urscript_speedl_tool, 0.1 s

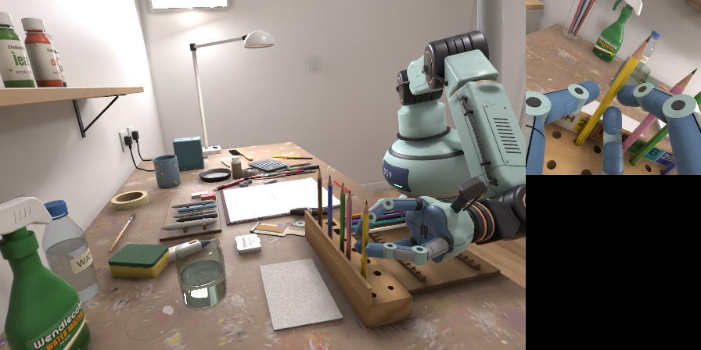R 131 223 364, -98 0 -19, -19 0 98, 17, tips 0 -23 147, 12 6 146, -12 6 146. Base. Camera 328, -2 30 95, 100 7 0

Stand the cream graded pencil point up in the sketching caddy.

speedl(in_tool([0.000, 0.000, 0.000, 0.00, 0.00, 0.00]), a=5)
rq_move(227)
set_thumb([0.000, 0.010, 0.000])
set_index([-0.005, 0.004, 0.009])
set_middle([0.012, 0.004, 0.009])
set_base([0.000, 0.000, 0.00])
